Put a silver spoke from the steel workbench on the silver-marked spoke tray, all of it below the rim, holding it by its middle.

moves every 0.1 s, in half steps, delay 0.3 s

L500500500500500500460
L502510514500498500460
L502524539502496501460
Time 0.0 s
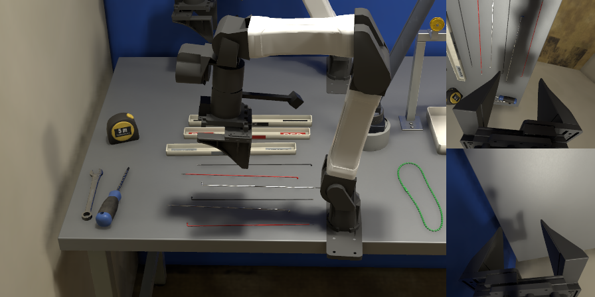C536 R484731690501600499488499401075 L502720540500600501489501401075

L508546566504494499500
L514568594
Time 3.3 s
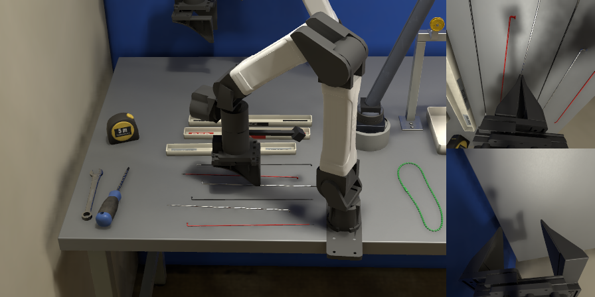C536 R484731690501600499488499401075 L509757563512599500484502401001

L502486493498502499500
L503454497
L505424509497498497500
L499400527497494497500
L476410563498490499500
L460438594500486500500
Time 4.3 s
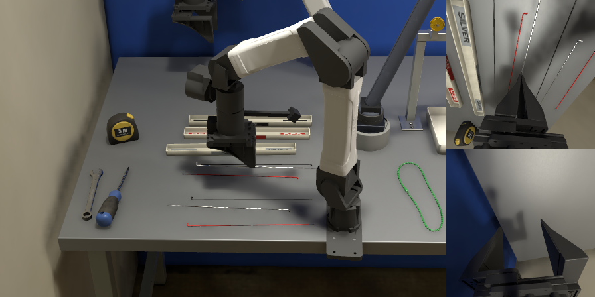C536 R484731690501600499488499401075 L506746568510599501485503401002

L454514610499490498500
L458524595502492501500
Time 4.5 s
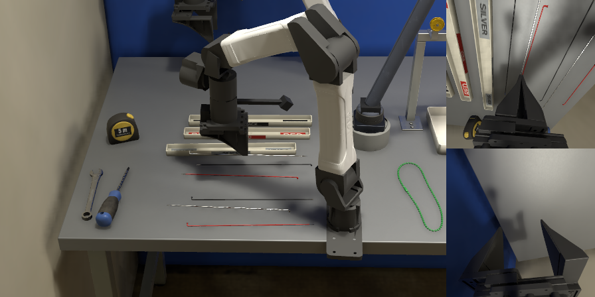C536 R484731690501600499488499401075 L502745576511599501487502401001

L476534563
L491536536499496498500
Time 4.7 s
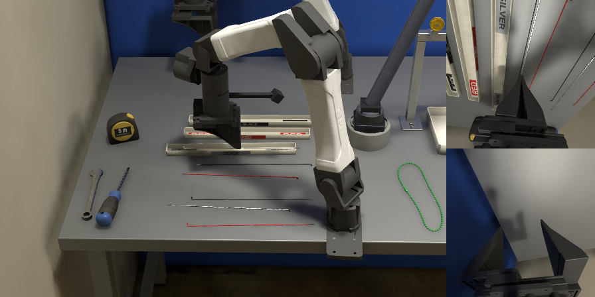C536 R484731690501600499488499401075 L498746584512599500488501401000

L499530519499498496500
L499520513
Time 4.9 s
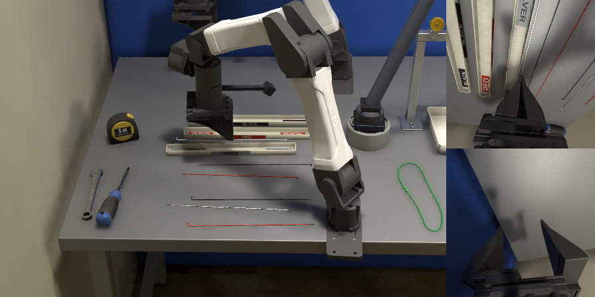C536 R484731690501600499488499401075 L494746591511599501489502401000

hold
hold
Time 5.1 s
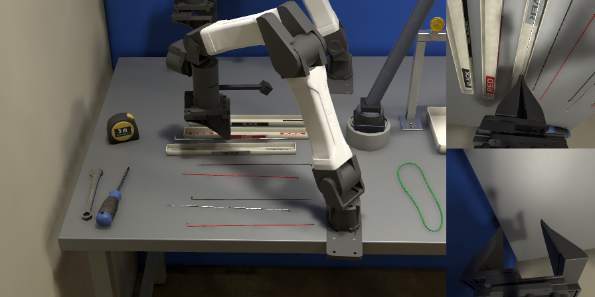C536 R484731690501600499488499401075 L493748593512599500490501400000

hold
L500526506500502500500
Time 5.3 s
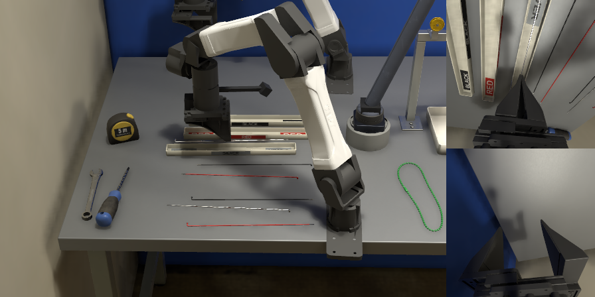C536 R484731690501600499488499401075 L493750594512599500491501400000

L499542504500506500500
L501552504
L504560501
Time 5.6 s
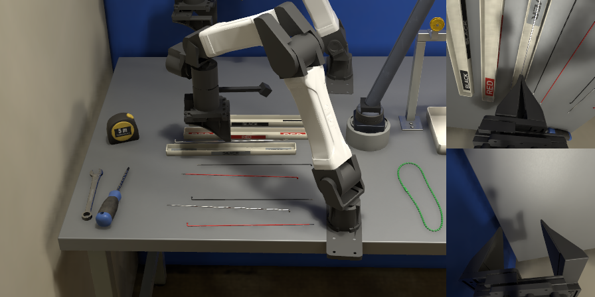C536 R484731690501600499488499401075 L493750594512599500491501400000

L509556495496506495500
L510546497496506495500
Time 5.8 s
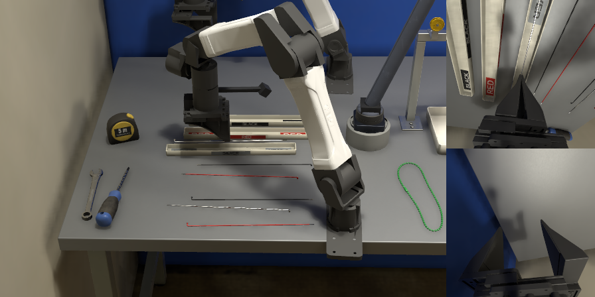C536 R484731690501600499488499401075 L493750594511599500491502400000

hold
L506524500
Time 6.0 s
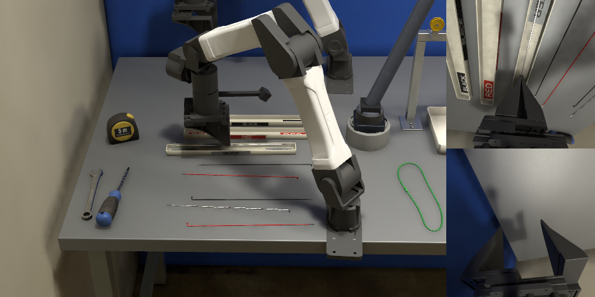C536 R484731690501600499488499401075 L493754594512599500490501400000

hold
hold
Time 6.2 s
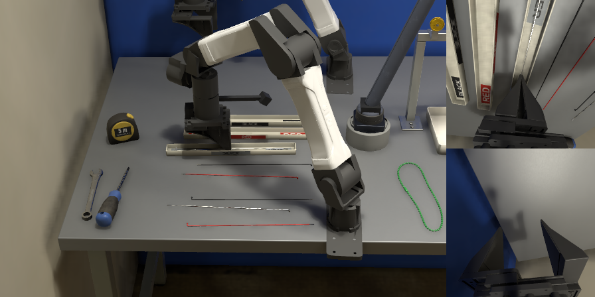C536 R484731690501600499488499401075 L493756594512599499490500401000

L508516500497504497510
L508516498497504497508
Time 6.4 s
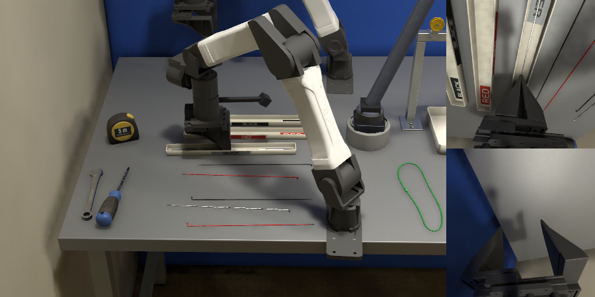C536 R484731690501600499488499401075 L493756594512599499489501401000

hold
hold
hold
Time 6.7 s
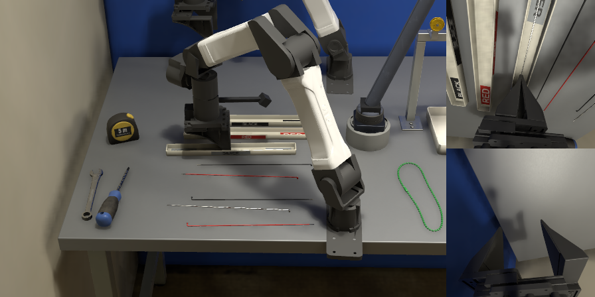C536 R484731690501600499488499401075 L493756594512599499489501401002

hold
hold
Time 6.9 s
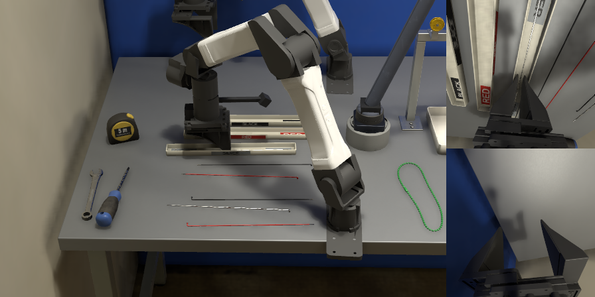C536 R484731690501600499488499401075 L493756594512599499489501401011

hold
L506488500
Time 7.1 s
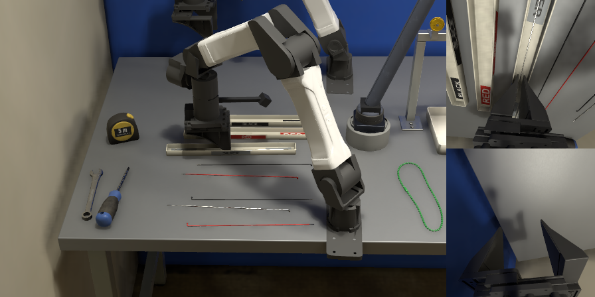C536 R484731690501600499488499401075 L493756594512599499489501401007

L507460502499504498500
L510424499497502497500
L513390496
L513366494
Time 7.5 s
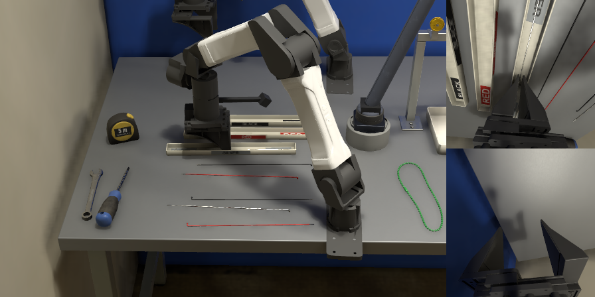C536 R484731690501600499488499401075 L493756594512599499489501401007

L516354491
L512360497503502503500
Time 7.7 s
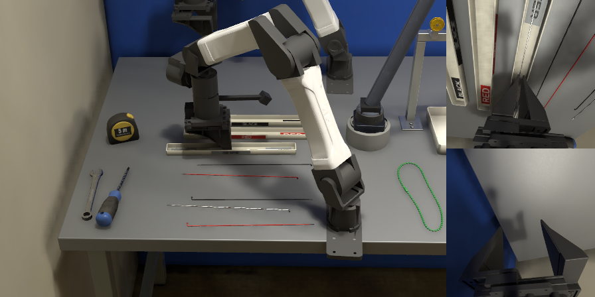C536 R484731690501600499488499401075 L494754593514599498489500401007

L505378503504502505500
L505412503503502503500
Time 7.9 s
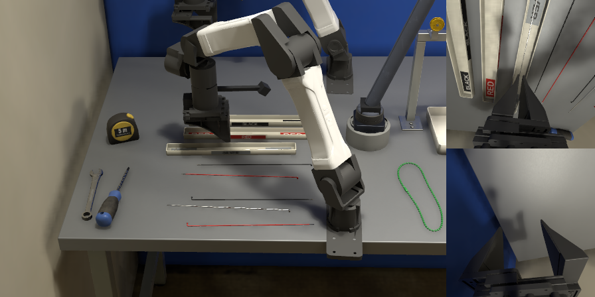C536 R484731690501600499488499401075 L493747594513599498489500401007

hold
hold
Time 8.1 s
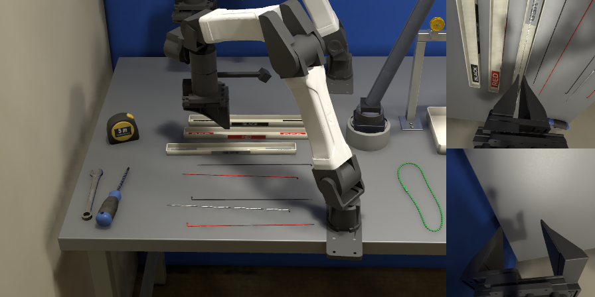C536 R484731690501600499488499401075 L493739594512599500489501401007

hold
hold
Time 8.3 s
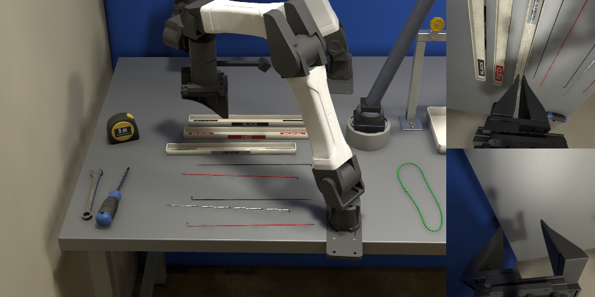C536 R484731690501600499488499401075 L492733595510599501489502401007

hold
hold
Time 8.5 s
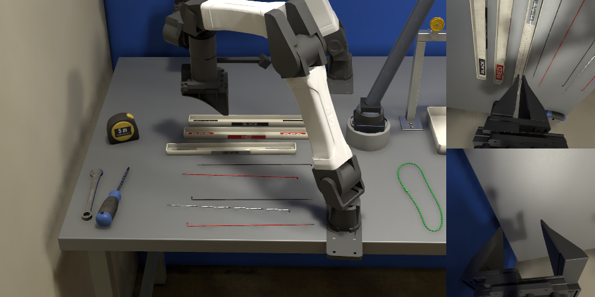C536 R484731690501600499488499401075 L493732594511599500489502401007

hold
hold
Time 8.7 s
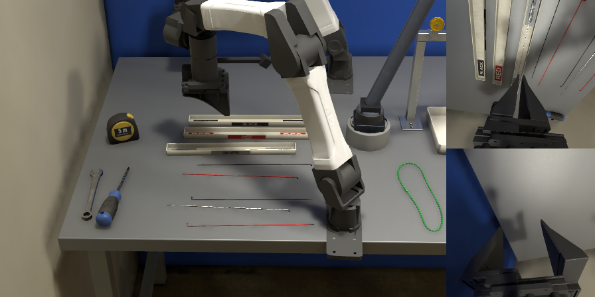C536 R484731690501600499488499401075 L493732594512599500489501401007

hold
hold
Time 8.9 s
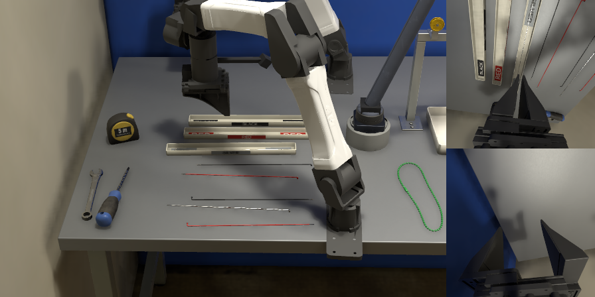C536 R484731690501600499488499401075 L493732594512599500489501401007

L501484504
hold
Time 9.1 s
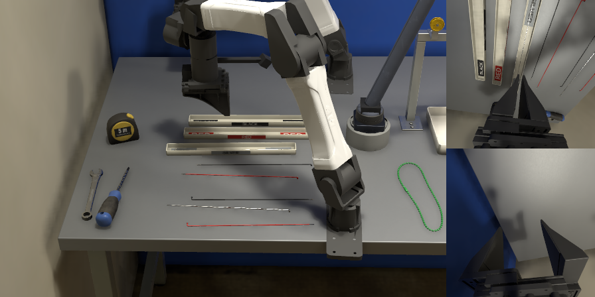C536 R484731690501600499488499401075 L493732594512599500489501401007

hold
hold
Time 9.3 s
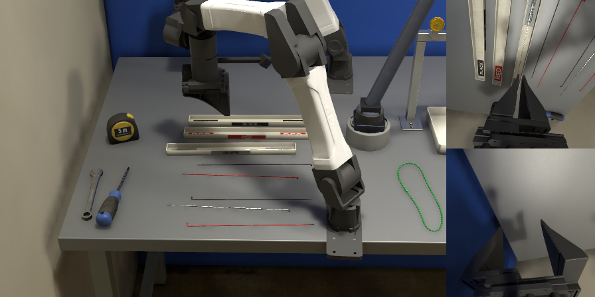C536 R484731690501600499488499401075 L493732594512599500489501401007

done
